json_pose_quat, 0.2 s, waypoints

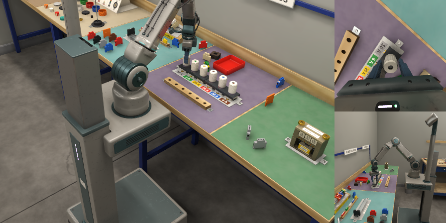R 542 185 78, 0 1 -100, 74 67 1, 47. Base. Camera -572 -948 968, 52 59 -62, 77 -64 3
{"arm": {"position": [0.542, 0.185, 0.078], "rotation": [0.000, 0.407, 0.914, 0.004], "gripper": 0.047}, "base": [0.000, 0.000, 0.000]}

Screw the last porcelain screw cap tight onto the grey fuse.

{"arm": {"rotation": [0.003, 0.156, 0.988, 0.004]}}
